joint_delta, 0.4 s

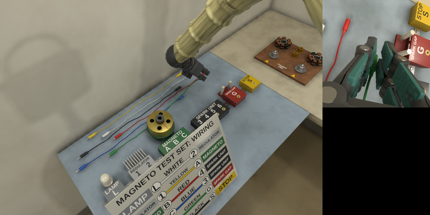R joints 121 18 3 90 -68 -57 -49, 768 -508 898, -14 -60 -78, -99 7 12, 11. Torso joints 691. Camera 371 102 1626, 45 -38 -81, -71 -70 -7

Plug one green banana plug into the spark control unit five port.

R565644570542573514344489 T501
